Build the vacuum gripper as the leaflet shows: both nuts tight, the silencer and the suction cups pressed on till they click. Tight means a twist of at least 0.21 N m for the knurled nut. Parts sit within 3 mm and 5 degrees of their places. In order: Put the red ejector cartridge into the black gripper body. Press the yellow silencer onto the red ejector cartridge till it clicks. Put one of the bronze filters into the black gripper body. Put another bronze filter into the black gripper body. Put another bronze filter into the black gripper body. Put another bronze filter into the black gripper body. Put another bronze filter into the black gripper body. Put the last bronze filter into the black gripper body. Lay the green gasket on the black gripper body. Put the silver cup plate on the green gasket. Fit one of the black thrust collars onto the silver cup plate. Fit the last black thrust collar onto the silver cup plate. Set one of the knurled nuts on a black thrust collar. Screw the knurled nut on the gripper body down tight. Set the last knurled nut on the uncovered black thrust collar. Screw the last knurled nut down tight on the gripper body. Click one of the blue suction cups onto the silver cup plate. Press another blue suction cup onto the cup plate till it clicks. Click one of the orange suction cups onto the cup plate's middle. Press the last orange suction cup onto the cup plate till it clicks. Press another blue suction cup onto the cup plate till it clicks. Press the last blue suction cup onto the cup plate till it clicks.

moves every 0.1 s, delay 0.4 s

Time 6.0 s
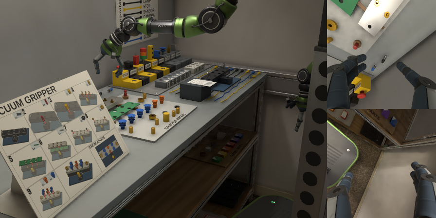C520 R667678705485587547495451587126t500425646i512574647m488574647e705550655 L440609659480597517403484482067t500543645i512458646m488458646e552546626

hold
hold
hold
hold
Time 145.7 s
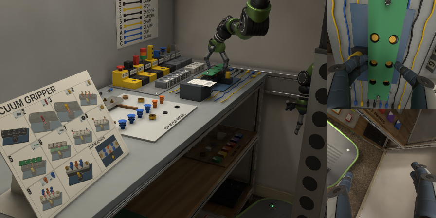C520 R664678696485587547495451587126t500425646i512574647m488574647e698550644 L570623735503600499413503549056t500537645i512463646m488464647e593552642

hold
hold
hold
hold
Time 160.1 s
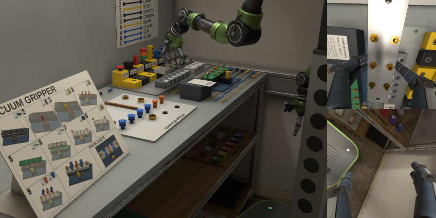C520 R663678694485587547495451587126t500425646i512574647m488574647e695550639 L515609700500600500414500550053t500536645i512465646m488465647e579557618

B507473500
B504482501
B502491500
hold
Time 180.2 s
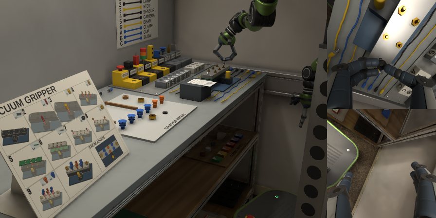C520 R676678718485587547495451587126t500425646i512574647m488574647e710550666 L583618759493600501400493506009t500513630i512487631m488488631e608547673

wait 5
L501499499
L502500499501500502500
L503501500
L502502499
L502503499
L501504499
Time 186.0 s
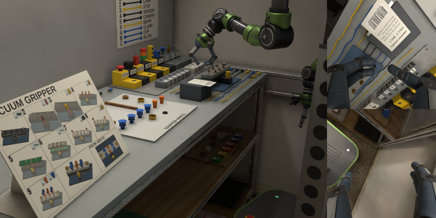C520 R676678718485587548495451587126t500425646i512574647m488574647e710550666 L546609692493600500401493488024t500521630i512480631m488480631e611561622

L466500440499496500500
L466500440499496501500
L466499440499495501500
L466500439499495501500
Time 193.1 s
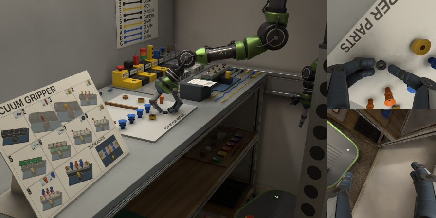C520 R676678718485587548495451587126t500425646i512574647m488574647e710550666 L505640618493600498405493470025t500522630i512480631m488480631e608561624

hold
hold
hold
hold
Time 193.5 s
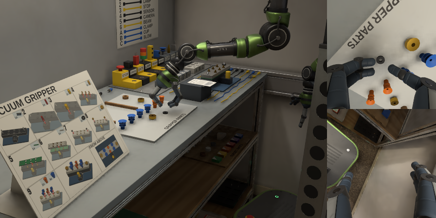C520 R676678718485587548495451587126t500425646i512574647m488574647e710550666 L505634618493600498405493470025t500522630i512480631m488480631e610561624

L500499500
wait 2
L500509500
L500518500
L500523500
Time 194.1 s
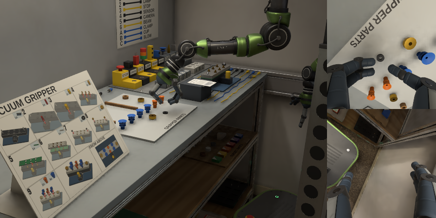C520 R676678718485587548495451587126t500425646i512574647m488574647e710550666 L505631618493600498405493470025t500522630i512480631m488480631e610561624

L500522500
L501517500
L501512500
L501506500
hold
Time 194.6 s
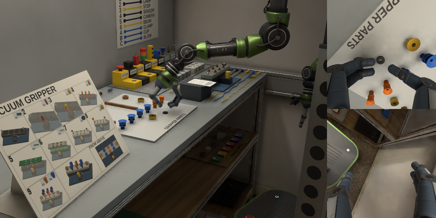C520 R676678718485587548495451587126t500425646i512574647m488574647e710550666 L505635618493600498405493470025t500522630i512480631m488480631e609561624

hold
Lt500495500i500504500m500504500
Li500505500m500505500
Lt500494500i500505500m500505500
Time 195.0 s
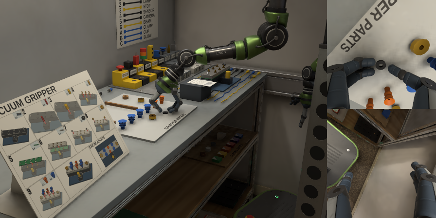C520 R676678718485587548495451587126t500425646i512574647m488574647e710550666 L505640618493600498405493470025t500522630i512480631m488480631e608561624

Lt500494500i500505500m500505500
Lt500494500i500505500m500505500
Lt500494500i500505500m500505500
Lt500494500i500505500m500505500
Lt500499499i500501499m500501499
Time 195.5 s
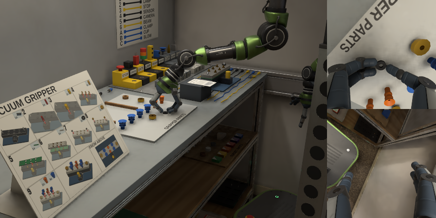C520 R676678718485587548495451587126t500425646i512574647m488574647e710550666 L505640618493600498405493470016t500517630i512484631m488484631e608561624

Lt500497497i500502498m500502498
Lt500495495i500504497m500504497
Lt500494496
hold
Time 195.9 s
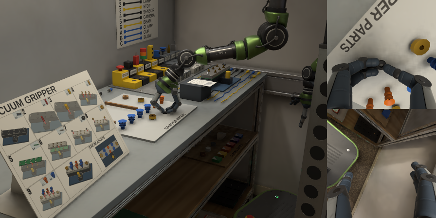C520 R676678718485587548495451587126t500425646i512574647m488574647e710550666 L505640618493600498405493470007t500512631i512487632m488487631e608561624

hold
L501488500
L501474501
L501457502
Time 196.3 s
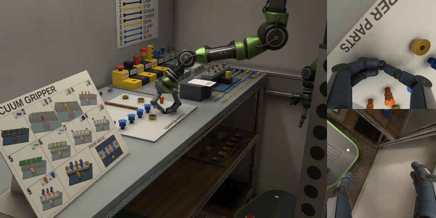C520 R676678718485587548495451587126t500425646i512574647m488574647e710550666 L505640618493600498405493470008t500512630i512487631m488487631e608561624

L503445504499501500500
L507440512500502500500
L513441520500503500500
L520452533500503499500
L526464543500503499500
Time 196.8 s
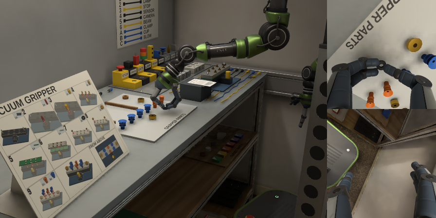C520 R676678718485587548495451587126t500425646i512574647m488574647e710550666 L505635618493600498405493470008t500512630i512487631m488487631e610561624

L530479552500503499500
L532489556
L533496557501502500500
L534499557501503500500
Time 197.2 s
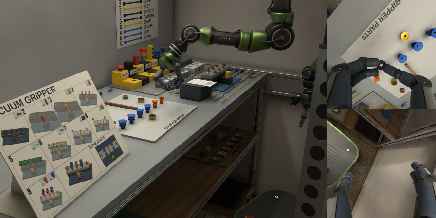C520 R676678718485587548495451587126t500425646i512574647m488574647e710550666 L508614624492600498404492473008t500512630i512487631m488487631e615561624

L534500557
L534500558501503500500
L534500558
L534500558501503499500
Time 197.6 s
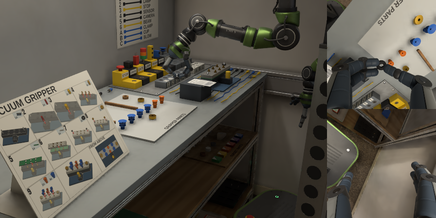C520 R676678718485587548495451587126t500425646i512574647m488574647e710550666 L518609642493600498403492475008t500512630i512487631m488487631e621560620

L533500558501503499500
L533500559501503499500
L533500559500503499500
L534501558500503499500
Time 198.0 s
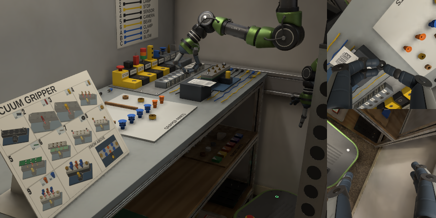C520 R676678718485587548495451587126t500425646i512574647m488574647e710550666 L529609661492600499403492479008t500512630i512487631m488487631e621560616

L534501558
L533503558501502500500
L532509556501502500500
L530516552
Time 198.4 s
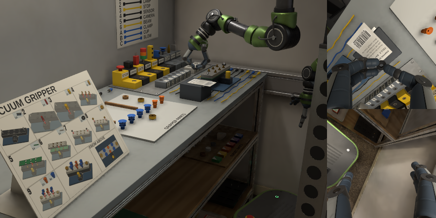C520 R676678718485587548495451587126t500425646i512574647m488574647e710550666 L540609681492600499402492482008t500512630i512487631m488487631e615561617

L523523538
L514524523501501499500
L506518509
L502509503
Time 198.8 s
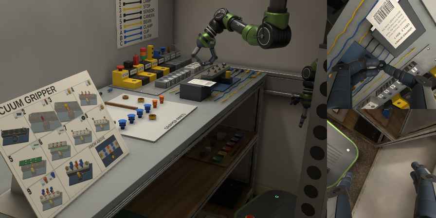C520 R676678718485587548495451587126t500425646i512574647m488574647e710550666 L550610700492600499402492484008t500512630i512487631m488487631e609561626

hold
hold
hold
hold
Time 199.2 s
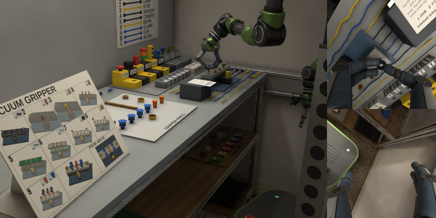C520 R676678718485587547495451587126t500425646i512574647m488574647e710550666 L556617711492600499401492485008t500512630i512487631m488487631e607561632

hold
hold
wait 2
L501501499499500500500
L501502499
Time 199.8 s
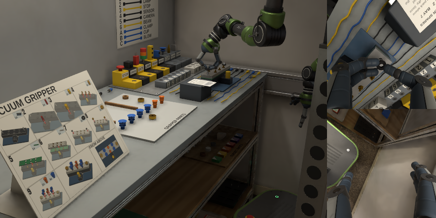C520 R676678718485587547495451587126t500425646i512574647m488574647e710550666 L556618711493600500401493485008t500512630i512487631m488487631e607561632

L502504500499500499500
L501505500
L501506500
L500506499
L500507499
L500507499
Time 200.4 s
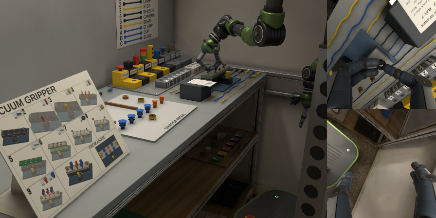C520 R676678718485587548495451587126t500425646i512574647m488574647e710550666 L557619711493600499401493485008t500512630i512487631m488487631e607561633

L500507499
L501506500
L501505499
hold
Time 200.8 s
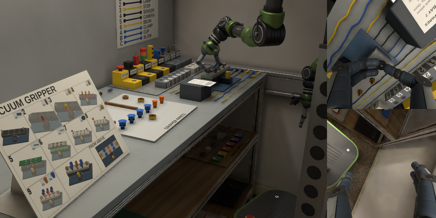C520 R676678718485587547495451587126t500425646i512574647m488574647e710550666 L557621711494600499401493486008t500512630i512487631m488487631e606561633

hold
hold
L501500500
hold
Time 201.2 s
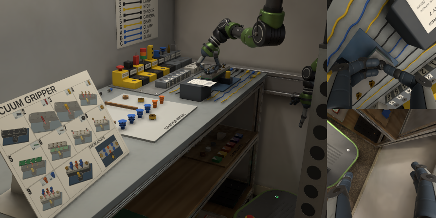C520 R676678718485587547495451587126t500425646i512574647m488574647e710550666 L557623711493600499401493485008t500512630i512487631m488487631e606561633

Lt500496498
Lt500499499i500501499m500501499
Lt500501500i500499500m500499500
Lt500502500i500497500m500497500
Lt500504500i500496500m500496500
Lt500505500i500495500m500495500
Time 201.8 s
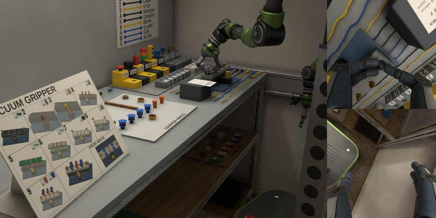C520 R676678718485587548495451587126t500425646i512574647m488574647e710550666 L557624711494600499401493485008t500512630i512487631m488487631e606561633

Lt500506500i500496500m500496500
Li500497500m500497500
hold
hold
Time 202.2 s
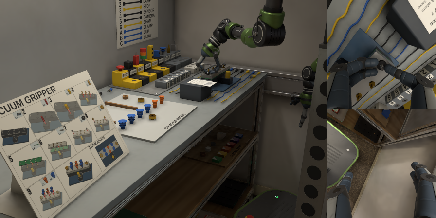C520 R676678718485587547495451587126t500425646i512574647m488574647e710550666 L557624711494600499401493485013t500515630i512485631m488485630e606561633

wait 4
L500497499
L500487499
L500476499
L500467500
L501465500
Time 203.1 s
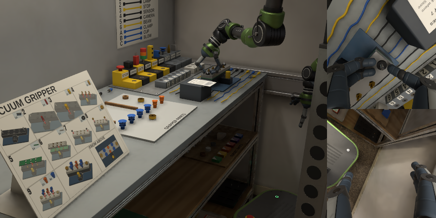C520 R676678718485587547495451587126t500425646i512574647m488574647e710550666 L557624711493600499401493485022t500520630i512481631m488481630e606561633

L501474500
hold
hold
hold
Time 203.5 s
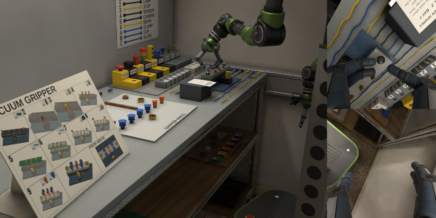C520 R676678718485587548495451587126t500425646i512574647m488574647e710550666 L557616711493600499401493485022t500520630i512481631m488481630e607561633

L500499499
hold
Lt500502502i500498502m500498502
Lt500514511i500486511m500486511
Lt500534517i500466517m500466517
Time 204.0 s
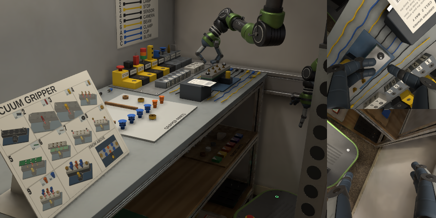C520 R676678718485587547495451587126t500425646i512574647m488574647e710550666 L557611711493600499401493486022t500520630i512481631m488481630e607561633

Lt500546514i500457515m500457515
Lt500540506i500462507m500462507
Li500478500m500478500
Lt500511498i500487498m500486498
Li500493498m500493498
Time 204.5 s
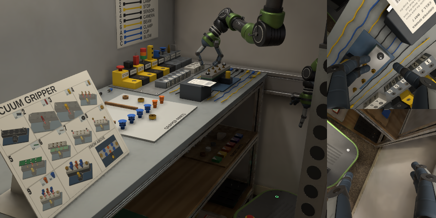C520 R676678718485587547495451587126t500425646i512574647m488574647e710550666 L557611711493600499401493485063t500541644i512461645m488461645e607561633

hold
L496498497t500492500i500508500m500509500
L489494491t500488500i500511500m500512500
L476493482i500511500m500511500
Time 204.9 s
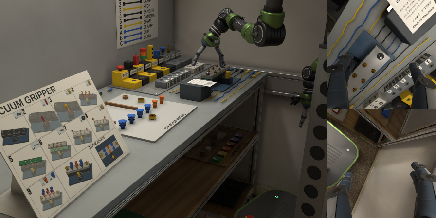C520 R676678718485587547495451587126t500425646i512574647m488574647e710550666 L557611711493600499401493485126t500574646i512429648m488429647e607561633

L462494472t500490499i500510499m500510499
L451497464500500500500t500490499i500510499m500511499
L446498460500500499500t500489500i500511500m500511500
L445499458t500488500i500512500m500512500
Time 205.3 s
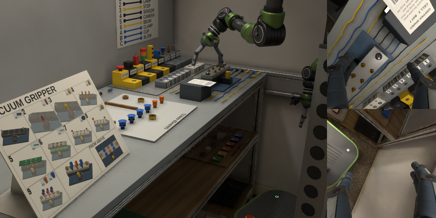C520 R676678718485587547495451587126t500425646i512574647m488574647e710550666 L555610709494600499401493485112t500566646i512436647m488436647e607561632

L445499459500500499500t500488500i500512500m500513500
L445499459t500488500i500512500m500512500
L444499459500500500500t500488500i500512500m500512500
L444499459500500500500t500488500i500512500m500512500
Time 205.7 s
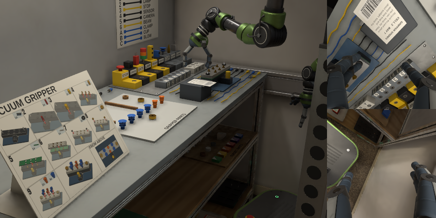C520 R676678718485587548495451587126t500425646i512574647m488574647e710550666 L539609698495600499401495486088t500554645i512448647m488448647e606561629

L445500459t500488500i500512500m500512500
L445500459500500499500t500495500i500503500m500503500
L445500459t500496499i500503499m500503499
L444499459t500497500i500503500m500503500
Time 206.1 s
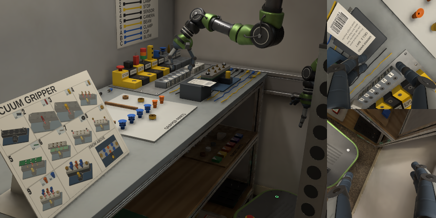C520 R676678718485587547495451587126t500425646i512574647m488574647e710550666 L520609684497600499401496486060t500539646i512462647m488462647e604561629

L445500459500500500500t500495500i500505500m500505500
L447506460500500499500
L450517463t500498500i500501500m500501500
L458532468t500495499i500504499m500504499
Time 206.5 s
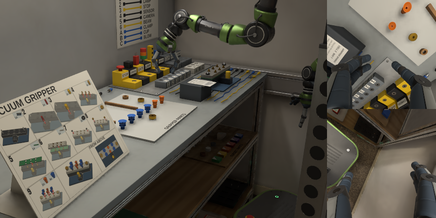C520 R676678718485587548495451587126t500425646i512574647m488574647e710550666 L502609670498600500401498486044t500531645i512469646m488470646e597560631

L469547476500500500500t500498500i500501500m500501500
L482551485t500495499i500504499m500503499
L492546493t500502501i500500501m500499501
L498532497
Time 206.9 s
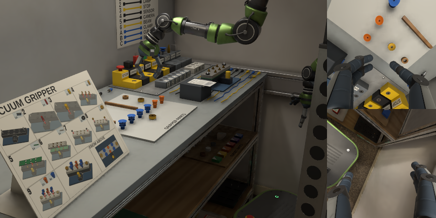C520 R676678718485587548495451587126t500425646i512574647m488574647e710550666 L486611658500600500401500486037t500527645i512473647m488474646e585557633

L501517500
hold
hold
hold
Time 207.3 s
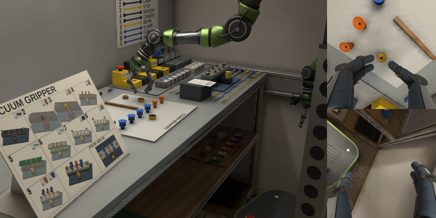C520 R676678718485587548495451587126t500425646i512574647m488574647e710550666 L477628652501600500401501486032t500524645i512475646m488475646e577555633

hold
hold
hold
L501504500
L501509500
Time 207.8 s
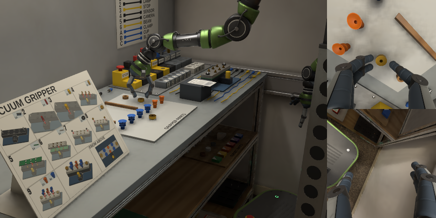C520 R676678718485587548495451587126t500425646i512574647m488574647e710550666 L477631652500600500401500486035t500526646i512474647m488474647e576554633

L501512500
L501511500
L501509500
L501506500
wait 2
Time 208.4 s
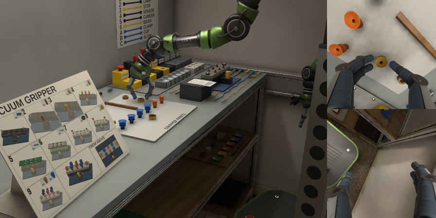C520 R676678718485587548495451587126t500425646i512574647m488574647e710550666 L477634652500600500401500486035t500527646i512474647m488474647e575554633

L501499500
Lt500495500i500505500m500505500
Lt500494500i500506500m500506500
Lt500494500i500506500
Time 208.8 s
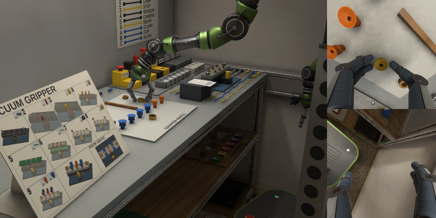C520 R676678718485587548495451587126t500425646i512574647m488574647e710550666 L477637652500600500401500486035t500527646i512474647m488474647e574554633

Lt500494500i500506500m500506500
Lt500494500i500506500m500506500
Lt500499499i500506499m500501499
Lt500496499i500503499m500503499
Lt500492497i500505498m500506498
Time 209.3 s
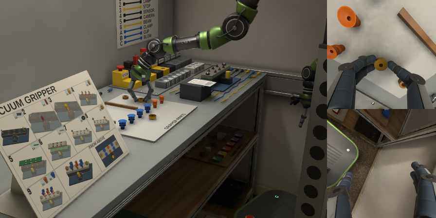C520 R676678718485587548495451587126t500425646i512574647m488574647e710550666 L477637652500600500401500486024t500521646i512480647m488479647e574554633

Lt500488495i500507497m500509497
Lt500490497i500506498m500507498
hold
Lt500492498i500507498
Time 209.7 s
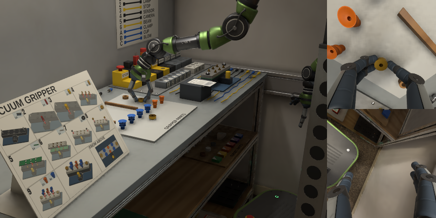C520 R676678718485587548495451587126t500425646i512574647m488574647e710550666 L477637652500600500401500486022t500521646i512482647m488480647e574554633

hold
hold
hold
hold
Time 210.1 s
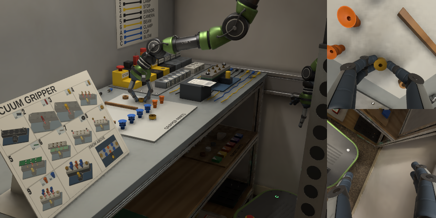C520 R676678718485587548495451587126t500425646i512574647m488574647e710550666 L477637652500600500401500486020t500518646i512482647m488481647e574554633

hold
L502486500
L502471500
L504453502500498500500
L508442506500495500500
L516440515500493500500i500508497m500508497
L527446525500492499500t500490496m500509497
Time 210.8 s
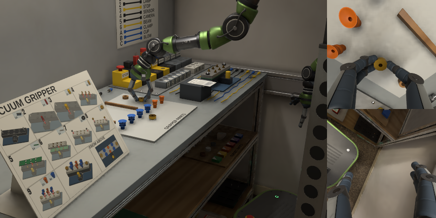C520 R676678718485587548495451587126t500425646i512574647m488574647e710550666 L477636652500600500401500486020t500519646i512482647m488481647e574554633

L538461535500492499500t500489496i500509497m500510497
L545475543500492499500
L549487547500492500500
L551494549500492500500
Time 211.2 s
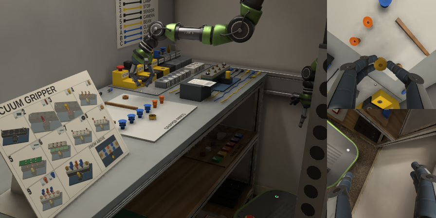C520 R676678718485587548495451587126t500425646i512574647m488574647e710550666 L480617655499600500402499480020t500519646i512482647m488481647e580556633

L552498549500492500500
L552500549500492499500
L552500549500492499500
L551500549500492499500
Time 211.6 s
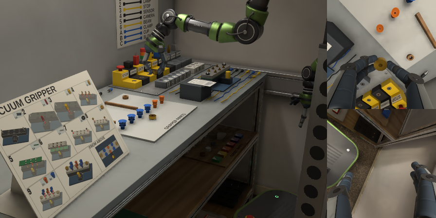C520 R676678718485587548495451587126t500425646i512574647m488574647e710550666 L494608669499600500404499472019t500518645i512483647m488481647e587558635

L551499549501492499500
L551499549501492499500
L551499549500492499500
L551500549500493500500
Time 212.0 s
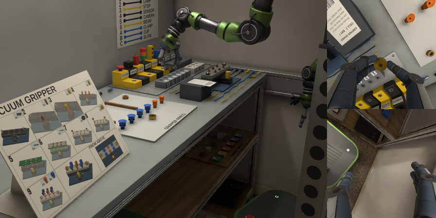C520 R676678718485587548495451587126t500425646i512574647m488574647e710550666 L511608686499600500407499463019t500518645i512483647m488481647e593559637

L551499549500493500500
L551499549501492500500
L551499548500492499500
L551499548500492499500
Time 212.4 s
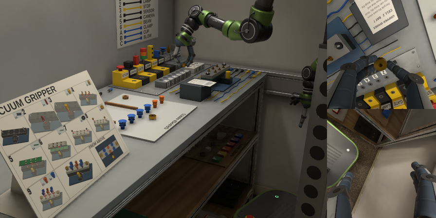C520 R676678718485587548495451587126t500425646i512574647m488574647e710550666 L528608702500600500411500454019t500518645i512483647m488481647e596558641

L551499548500492499500
L551499548501492499500
L551499549501492499500
L551499548500492499500
